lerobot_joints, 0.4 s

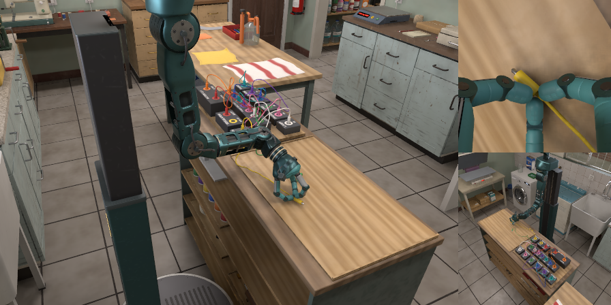R joints -4 -2 87 -67 -71 -93, 428 -132 895, 18 -42 -89, -35 82 -45, 7, tips 0 -12 134, 12 7 136, -9 5 135. Torso joints 834. Base. Camera -186 -933 1717, 35 76 -54, 91 -40 1
{"j1.pos": -4.4, "j2.pos": -1.7, "j3.pos": 87.0, "j4.pos": -67.2, "j5.pos": -70.8, "j6.pos": -93.0, "grip.pos": 5, "thumb_x.pos": 0.0, "thumb_y.pos": -11.6, "thumb_z.pos": 133.8, "index_x.pos": 12.0, "index_y.pos": 6.9, "index_z.pos": 135.9, "middle_x.pos": -8.9, "middle_y.pos": 5.1, "middle_z.pos": 135.2, "t1.pos": 833.5, "forward.pos": 0.0, "left.pos": 0.0, "turn_left.pos": 0.0}

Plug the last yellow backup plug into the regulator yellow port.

{"j1.pos": -4.4, "j2.pos": -2.1, "j3.pos": 90.8, "j4.pos": -66.1, "j5.pos": -72.1, "j6.pos": -96.3, "grip.pos": 2, "thumb_x.pos": 0.0, "thumb_y.pos": -11.8, "thumb_z.pos": 135.1, "index_x.pos": 8.3, "index_y.pos": 5.1, "index_z.pos": 134.0, "middle_x.pos": -7.0, "middle_y.pos": 4.2, "middle_z.pos": 134.4, "t1.pos": 833.5, "forward.pos": -0.1, "left.pos": 0.0, "turn_left.pos": 0.0}
